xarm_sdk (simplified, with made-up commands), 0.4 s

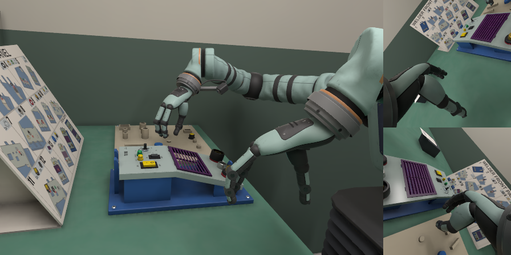R 611 -214 76, 11 5 -99, 75 65 11, 30, tips 13 19 104, 20 62 105, 6 62 105. L 503 132 105, 0 0 -100, -99 15 0, 81, tips 13 10 103, 17 -88 105, 3 -88 105. Base. Camera 661 447 294, -15 -94 -29, -99 13 7
right.set_servo_cartesian([610.5, -214.4, 75.8, 173.6, 2.0, 130.7])
right.set_gripper_position(318)
right.move_thumb(12.9, 19.0, 104.0)
right.move_index(20.0, 61.9, 105.0)
right.move_middle(5.6, 61.5, 105.1)
left.set_servo_cartesian([503.2, 132.4, 104.7, -179.8, -0.2, -98.6])
left.set_gripper_position(850)
left.move_thumb(12.8, 9.6, 103.2)
left.move_index(17.2, -88.1, 104.6)
left.move_middle(3.2, -88.2, 105.1)
base.move(0.0, 0.0, 0.0)

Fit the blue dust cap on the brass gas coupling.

right.set_servo_cartesian([628.7, -273.0, 57.4, 177.9, 0.9, 148.1])
right.set_gripper_position(374)
right.move_thumb(12.4, 15.1, 104.3)
right.move_index(20.2, 63.1, 105.1)
right.move_middle(5.6, 62.8, 105.4)
left.set_servo_cartesian([503.3, 132.1, 104.2, -179.8, -0.2, -98.6])
left.move_thumb(12.6, 10.4, 103.1)
left.move_index(17.3, -88.1, 104.6)
left.move_middle(3.3, -88.3, 104.9)
